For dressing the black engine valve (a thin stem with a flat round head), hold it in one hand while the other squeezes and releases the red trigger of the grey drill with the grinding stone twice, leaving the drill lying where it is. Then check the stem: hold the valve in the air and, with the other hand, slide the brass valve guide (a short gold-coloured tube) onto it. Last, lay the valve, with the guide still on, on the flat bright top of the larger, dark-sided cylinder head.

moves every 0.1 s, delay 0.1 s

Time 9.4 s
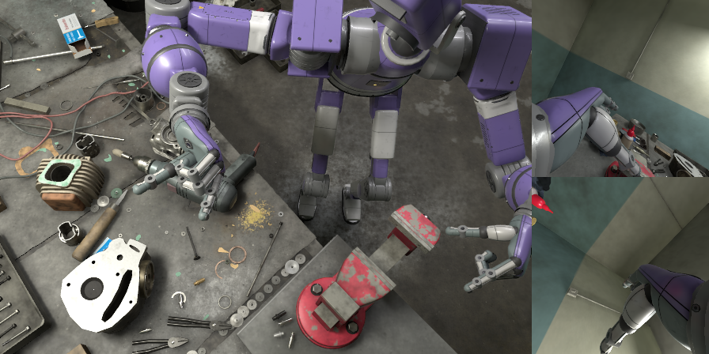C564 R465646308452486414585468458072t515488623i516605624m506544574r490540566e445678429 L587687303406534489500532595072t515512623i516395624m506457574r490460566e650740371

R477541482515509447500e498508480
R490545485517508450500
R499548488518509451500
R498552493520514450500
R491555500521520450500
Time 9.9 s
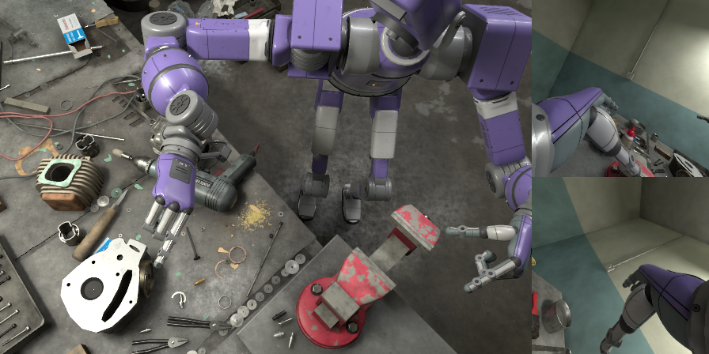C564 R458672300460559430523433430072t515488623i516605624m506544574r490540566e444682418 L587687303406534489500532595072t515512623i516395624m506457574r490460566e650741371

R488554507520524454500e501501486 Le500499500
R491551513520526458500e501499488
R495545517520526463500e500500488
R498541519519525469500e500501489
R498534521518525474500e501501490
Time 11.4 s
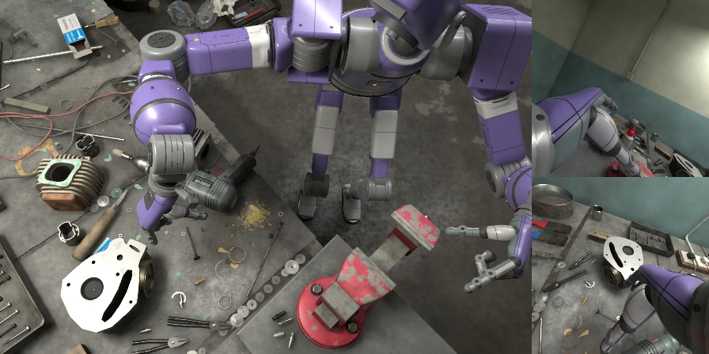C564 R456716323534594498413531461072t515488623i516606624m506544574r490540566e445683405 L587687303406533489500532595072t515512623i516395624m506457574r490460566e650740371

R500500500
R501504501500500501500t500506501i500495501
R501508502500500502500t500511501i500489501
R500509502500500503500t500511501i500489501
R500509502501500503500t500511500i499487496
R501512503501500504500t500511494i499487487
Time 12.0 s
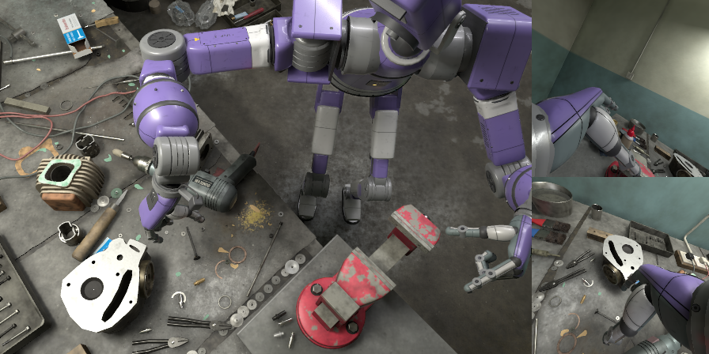C564 R456719323531595498412528461055t515499624i516594625m506544574r490540566e445683406 L587687303406534489500532595072t515512623i516395624m506457574r490460566e650740371

R502515503501500505500t500512487i501486483
R501517504500500505500t500511483i501490487
R501517504500500505500t501509487i502490494
R501518504500500506500t501511493i501490498
R501519504500500506500t501510498i501489500
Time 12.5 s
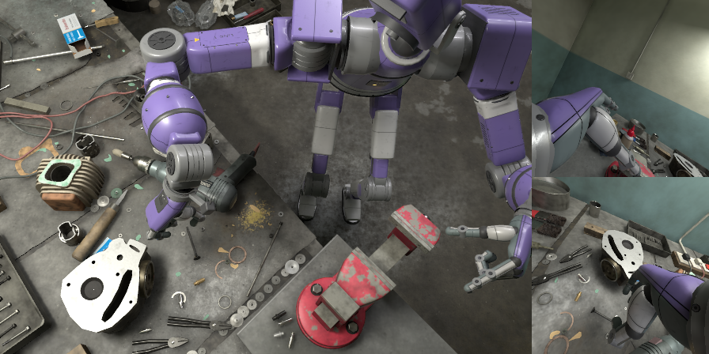C564 R456727325523597499410520461027t516516608i517574608m506544574r490540566e445684407 L587687303406534489500532595072t515512623i516395624m506457574r490460566e650740371

R502520505501500506500t501512499i500495500
R501520505501500506500t501508500i501496500
R501520505501500506500t500500499i501496498m500500499r500500499
R501519505500500506500t499495500i500498500m500500501r500499500
R501517504500500506500t500499500r500500501
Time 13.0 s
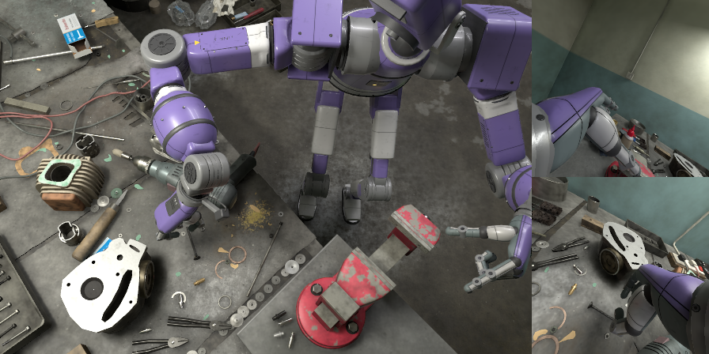C564 R456738328512599500408511462012t517527606i518564607m506543574r490540566e445686408 L587687303406534489500532595072t515512623i516395624m506457574r490460566e650740371

R501515503500500505500t501503500m500500501r500500501
R501514502500500504500t501504500
R501513503500500504500t500504499i501495498m500500499r500500499
R501510503501500503500t501510496i502489495m500500497r500500497
R501508502501500502500t500501499i500498499m500501500r500500499
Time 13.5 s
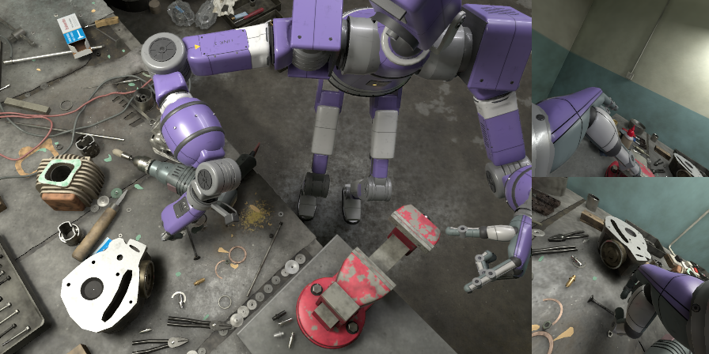C564 R456746330503600500408503461008t517530606i518562607m506543574r490540566e445688408 L587687303406534489500532595072t515512623i516395624m506457574r490460566e650740371

R501506501500500502500t500498501i499504502r500500501
R501506501500500502500m500500502
R500504501
hold
hold
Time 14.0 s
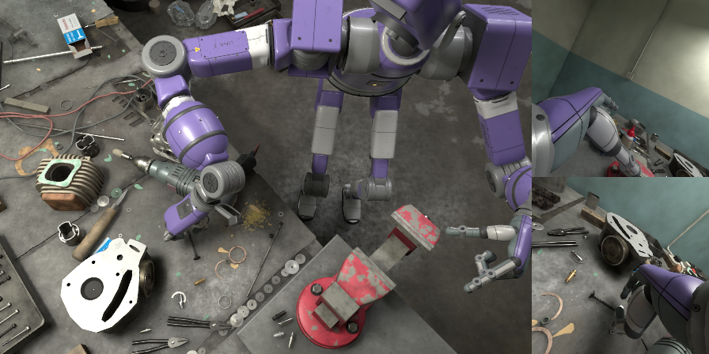C564 R456749330500600500408500462009t518530606i518564608m506543574r490540566e445689407 L587687303406534489500532595072t515512623i516395624m506457574r490460566e650740371

R500506500t500502500i500498500
R500512500i500497499r500500499
R500515500t500507498i501493497m500500497r500500498
R499513500t500501499i500498499m500501500r500500499
R500511500t501504498i501496498m500500499r500500499
R500509500t500498501i500503501m500500502r500500501
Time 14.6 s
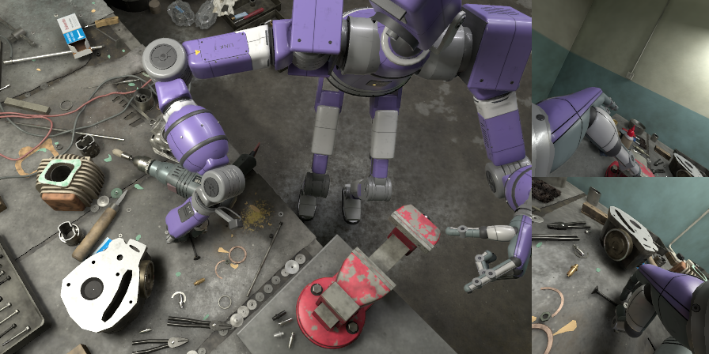C564 R456754330500600500408500462002t518534605i518559606m506543573r490540565e445690406 L587687303406534489500532595072t515512623i516395624m506457574r490460566e650740371

hold
Ri499503502
R500500500
hold
Rt500502501i500497500
Rt500504501i501495500
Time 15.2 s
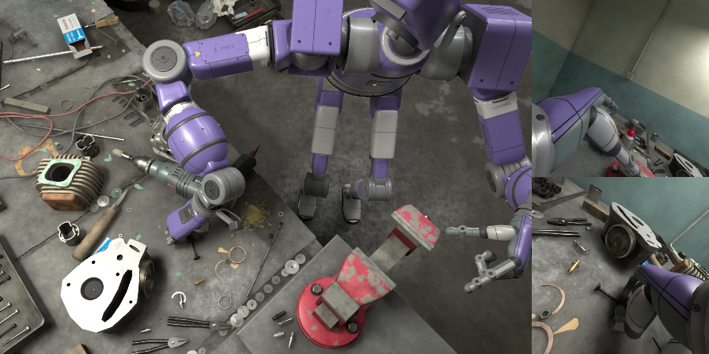C564 R456756330500600500408500462005t518532606i518562608m506543574r490540566e445691406 L587687303406533489500532595072t515512623i516395624m506457574r490460566e650740371

Rt500504500i501495500
Rt500503500i501495500
Ri501495500
Rt500501500i500495500
Rt500502500i500495500
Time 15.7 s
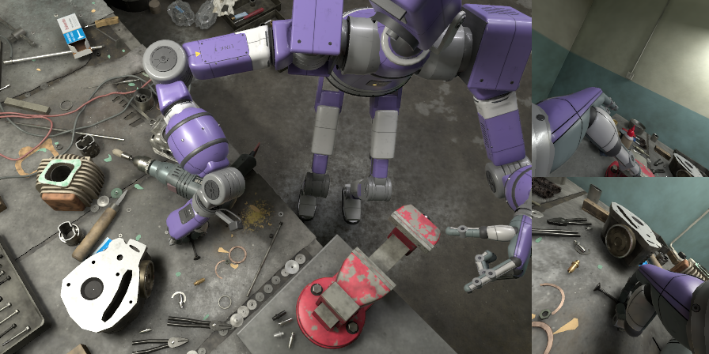C564 R456756330500600500408500462000t518537607i519555608m506543574r490540566e445691406 L587687303406533489500532595072t515512623i516395624m506457574r490460566e650740371

Rt500499499i500499499
Rt500502497i501497497m500500499r500500499
Rm500500497r500500498
Rt500504498i500496498r500500497
Ri500496499m500500497r500500497
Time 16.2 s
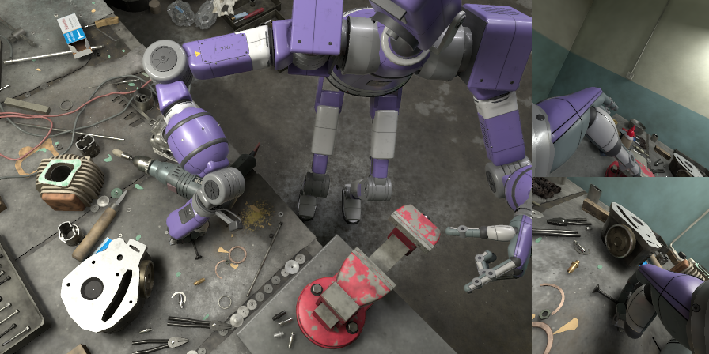C564 R456756330500600500408500462000t518537605i520552607m506543573r490540564e445691406 L587687303406533489500532595072t515512623i516395624m506457574r490460566e650740371

Rt501504499m500500497r500500497
Rt501505499i501495498m500500497
Rt501506498i501494497m500500497r500501498
R500500500t501507497m500500497r500501498 L499500500t500497501i500502501
R500496500t501508496i501493495r500501498 L493498502497501498500t500492501i499508501
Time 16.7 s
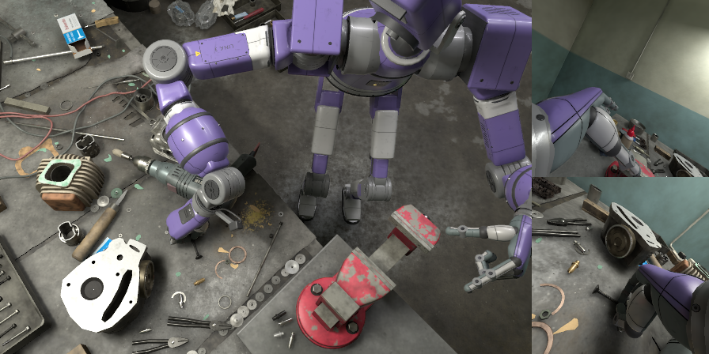C564 R456756330500600500408500462000t517537606i519552608m506543568r490541561e445691406 L587687303406533489500532595072t515512623i516395624m506457574r490460566e650740371

R500490501i502492495m500501498r500501498 L486495504494502495500t500489501i500511501
R502481502t501509496m500501498r500501498 L479492506492503492500t500488501i500512501
R504473504i502491494m500501498r500501498 L474490508489504490500t500490497i500513492
R508462505500500499500 L470489509487504489500t500489491i500513486
R512455505499499497500t501509495m500500498r500501498 L469489510487504488500t500488484i500512483e488487481
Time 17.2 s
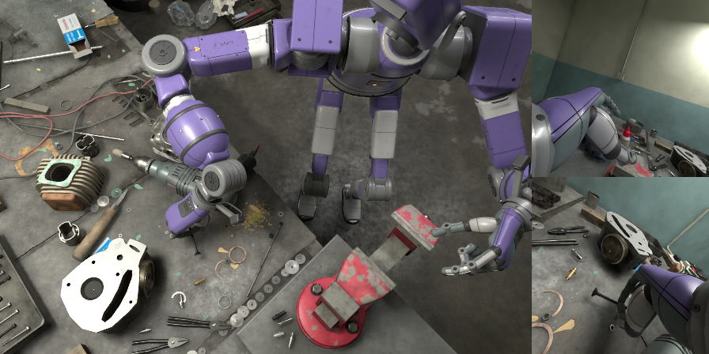C564 R457747331500600500408500462000t518538606i519552608m506545565r490542557e445689407 L577684306411544488510544589046t515496624i515414622m506457574r490460566e648737367

R517452501498497492500 L469489510487504488500t500490485i501510489
R522454497498496486500 L469488510486505488500t501490490i502510496
R524459493498495483500 L470489509486505488500t501488496i501510499
R524466492497494482500 L471489509487505488500i501505500
R524471491496494481500 L470489509487505488500t500497500i500504500e483480481
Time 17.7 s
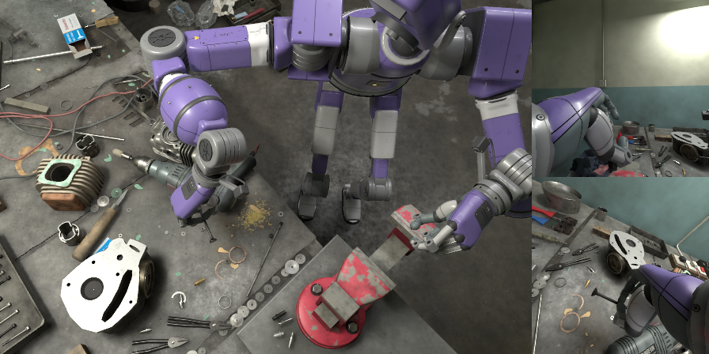C564 R469723331521598497412518455000t518538606i519552608m507544563r490543556e445685409 L561678310422560482529559575020t516478607i517431608m506457574r490460566e643729356

R522473491496494481500e500493498 L470490510486504488500t500501500
R522475490497494481500 L469490510486504488500t500501500
R522476490497494482500 L470490510486505488500t501497500
R523477490496494481500 L470490510486505488500t500499499i500501499
R522476490496494481500 L469489510486505488500t501497498i501504498m500500499r500500499
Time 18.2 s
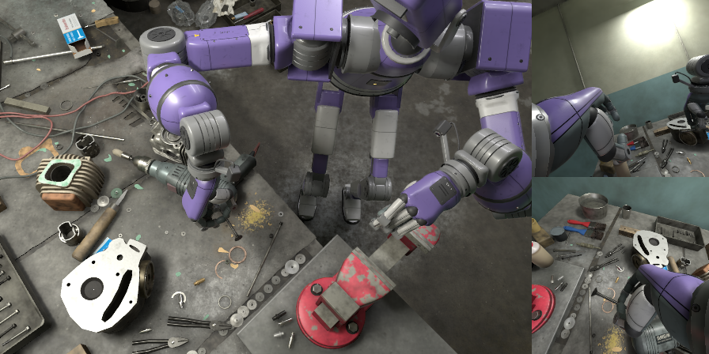C564 R482709326553585497428543445000t518538606i519552608m507544563r490543556e445682407 L545673314436571472549566556016t517475607i517433608m506457574r490460566e634717347

R522477490496495481500 L469489510486505488500t500498500i500501500m500500501r499500500e485467485
R523477490496495482500e501497493 L469490510487504488500t500498500i500502500m500499500r500500499e488463486
R523477490497494482500e501496493 L469491510487504488500i499498501m500500501r500500501e490458488
R523475490496494481500 L467491510486505488500i500499500e491453491
R522479490497495483500 L465494508486505488500e488451495
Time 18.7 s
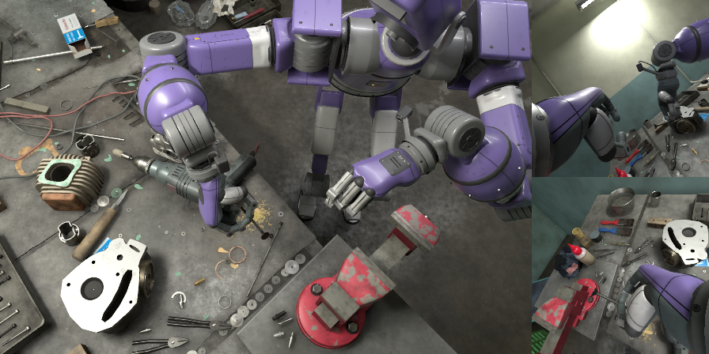C564 R496696322578562500452560436000t518538606i519552608m507544563r490543556e446681404 L529669318450576459569564536013t517473606i517434608m506457574r490460566e627698339

R520481491497495485500 L464497506487505488500e486453498
R515486493498496489500 L468507498490504491500e489467500
R510490495498498492500 L472516491493502495500e491478501
R505495498499499496500 L481518489497501498500e497487501
L489515491e500490501
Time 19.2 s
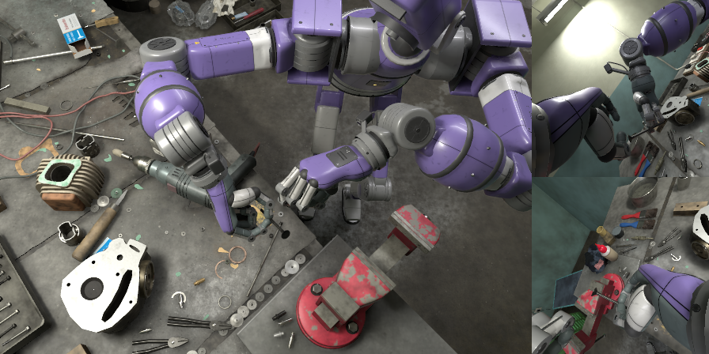C564 R504687318590544504470566431000t518538606i519552608m507544563r490543556e447681400 L513672316461576448581556520013t517473606i518434608m506457574r490460566e620678338

L496509494e503497500
Le501500500
hold
hold
R500502500
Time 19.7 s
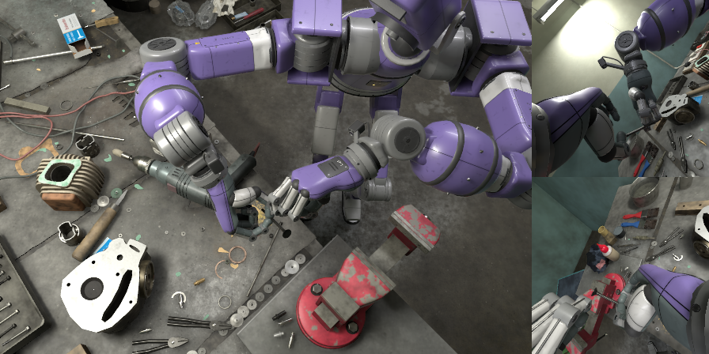C564 R504687318590544504471566431000t518538606i519552608m507544563r490543556e447681400 L511674314460576448581556520013t517473606i518434608m506457574r490460566e621675338

hold
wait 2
R500500499
hold
R500501500
hold
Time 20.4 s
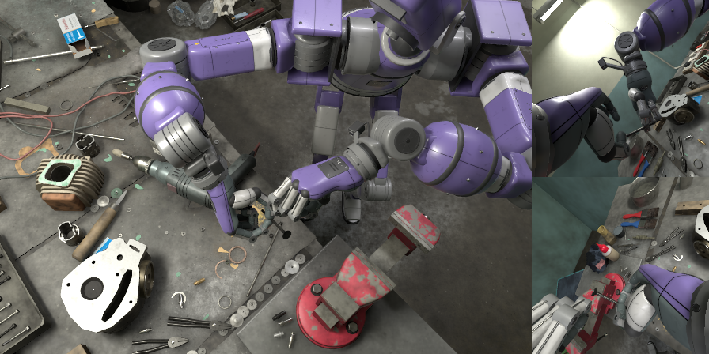C564 R504687318590544504471566431000t518538606i519552608m507544563r490543556e447681399 L511675314460576448581556520013t517473606i518434608m506457574r490460566e621675338

L498503499499499500500t501497500i500502500
L496507497496497499500t501495498i501505498m500500499r500500499e498498500
L494511495494496499500t500499500i500502500m500499500e497493501
L493512494494496499500t500498499i500503499e493495501
R500499500 L493511493495497499500t501491497i502509496m500500498r500500498
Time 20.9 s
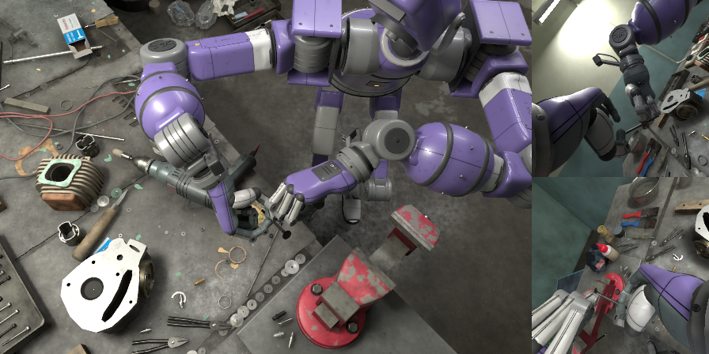C564 R504687318590544504471566431000t518538606i519552608m507544563r490543556e447682399 L509678312464573442581556520008t518470605i518437607m506456574r490460566e619674338

L494513492t500499501i500500501m500500501r500500501
L496508494t501496499i501505499m500500499r500500499
Lt500504503i499496503m500500501r500500501
Lt500503501
L500500500r500500501
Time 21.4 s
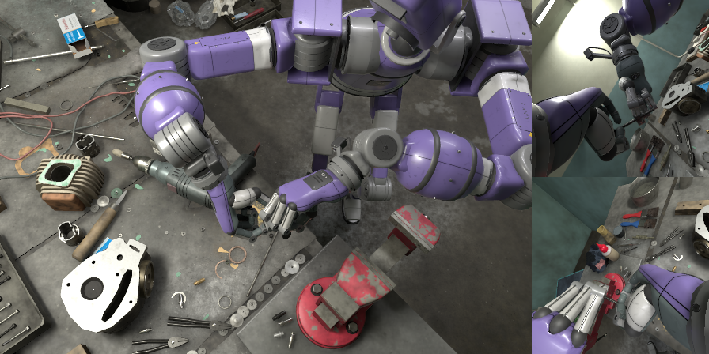C564 R504687318590544504471566431000t518538606i519552608m507544563r490543556e447681400 L507682310466571439581556520003t518466606i519440607m506456574r490460565e617676338

hold
Lt499496500i500505500
Rt502508496i502490493m500501499
Lt500496500i500505500
Lt500497500i500505500
Li501505500
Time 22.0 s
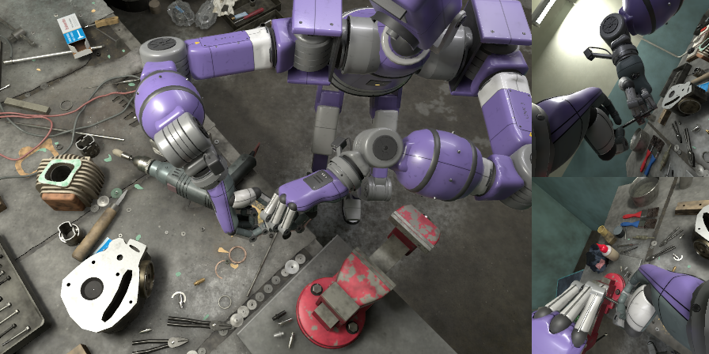C564 R504687318590544504471566431000t518538606i519552608m507545562r490543556e447681400 L507682310466571439581556520000t517465606i518443608m506457574r490460566e617676338

Lt500498500i501505499
Lt500498500
Lt500501499
Lt501497497i501504497m500500498r500500498
Lt501493495i501507495m500500497r500500497
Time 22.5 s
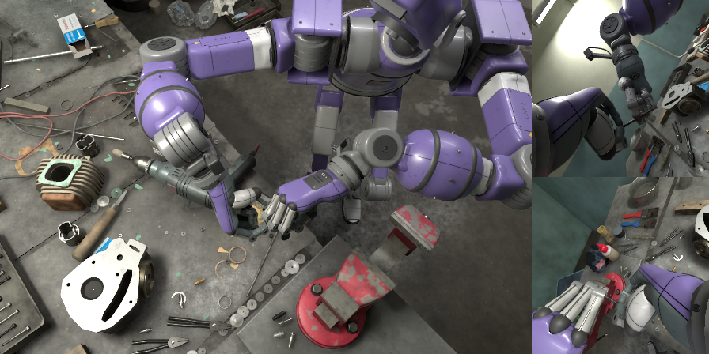C564 R504687318590544504471566431000t518538606i519551608m507545562r490543556e447681400 L507682310466571439581556520000t517463607i519447608m506457574r490460566e617676338

Lt501492495i501508495m500500497
Lt501491496m500500497r500500497
Lm500500497r500500497
Lm500500497
Lm500500497r500500497
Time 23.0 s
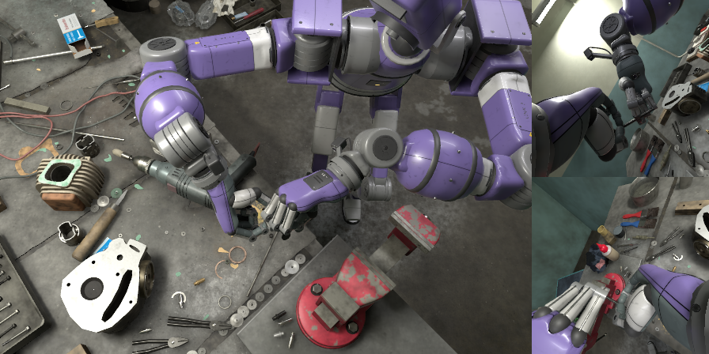C564 R504687318590544504471566431000t518538606i519551608m507545562r490543556e447681400 L507682310466571439581556520000t518463606i520448607m506456569r490460562e617676338

Rt500508497i501493497
Rt501499507i499504509m500500502 Lm500500497r500499497
Rt499481517i495528518r500499503
Rt493460517i495547515m500497507r500497506
Rt498455510i497544507m500498510r500498506 Lt501491495i500509495m500499498r500499499
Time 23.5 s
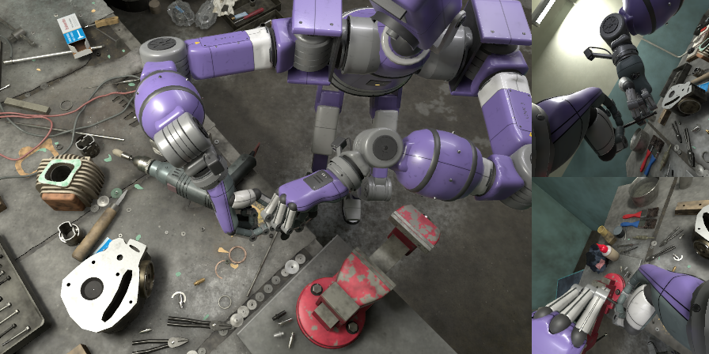C564 R504687318590544504471566431002t519535614i517558618m507545564r490543556e447681400 L507682310466571439581556520000t518463606i520448608m506456565r490459558e617676338

Rt500471501i501526499m500499508r500499506
Rt501485497i501510498m500501505r500500505
Ri501505498 Li499509494m500499499r500499499
hold
Rt500504501i500498501
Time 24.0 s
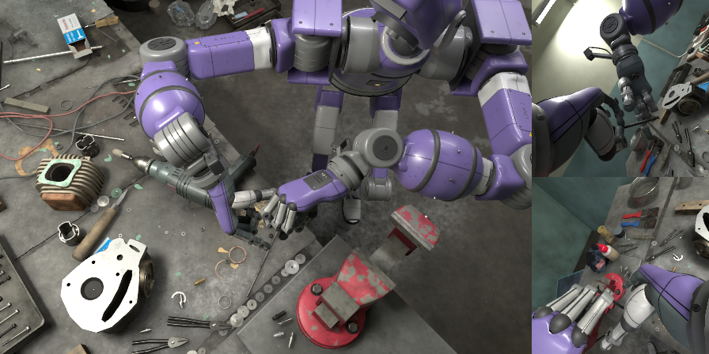C564 R504687318590544504471566431068t515490624i515602625m507544574r490541565e447681400 L507682310466571439581556520000t517463606i522448608m506455563r490458556e617676338

R493501505t500509501i500496500
R483503511i500496500 Lt503492496i502507495
R474506519499498501500t500506500i500496500 Lt502495498i501504497
R468509524497495503500t500503500i500497500
R474511524494491506500t500508501i500491501m500500499r500500499 Li499504497
